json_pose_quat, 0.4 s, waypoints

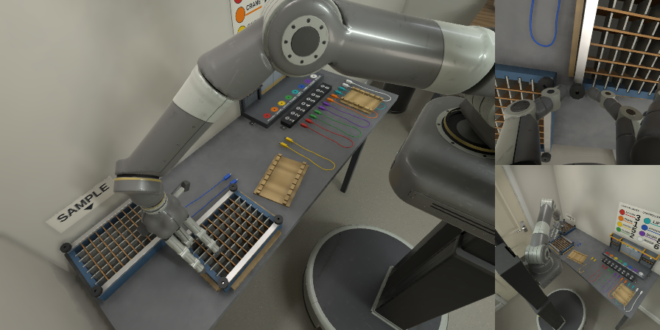R 560 465 871, 0 0 -100, -100 -3 0, 32, tips 0 -29 176, 30 125 157, 0 27 178, -30 125 157. Base. Camera 165 565 1556, 43 -47 -77, -79 -61 -7
{"arm": {"position": [0.560, 0.465, 0.871], "rotation": [0.000, -0.719, 0.695, 0.000], "gripper": 0.032, "thumb": [0.000, -0.029, 0.176], "index": [0.030, 0.125, 0.157], "middle": [0.000, 0.027, 0.178], "ring": [-0.030, 0.125, 0.157]}, "base": [0.000, 0.000, 0.000]}

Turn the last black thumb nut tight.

{"arm": {"gripper": 0.023, "thumb": [0.000, -0.024, 0.176], "middle": [0.000, 0.023, 0.178]}}
